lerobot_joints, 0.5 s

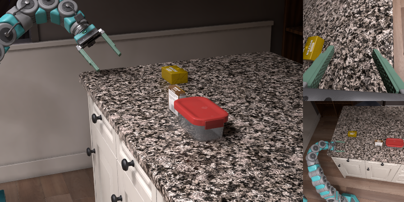R joints -19 4 -5 12 -43 35 -77, 542 -23 996, 40 -68 -61, -87 -8 -49, 80. Torso joints 208. Camera 167 -1603 1409, 30 90 -33, 95 -33 -3
{"j1.pos": -18.6, "j2.pos": 4.1, "j3.pos": -5.4, "j4.pos": 12.0, "j5.pos": -42.7, "j6.pos": 34.8, "j7.pos": -77.2, "grip.pos": 100, "t1.pos": 207.7}

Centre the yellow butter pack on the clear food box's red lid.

{"j1.pos": -15.5, "j2.pos": 7.4, "j3.pos": -5.1, "j4.pos": 10.5, "j5.pos": -50.5, "j6.pos": 30.5, "j7.pos": -105.4, "grip.pos": 100, "t1.pos": 207.7}
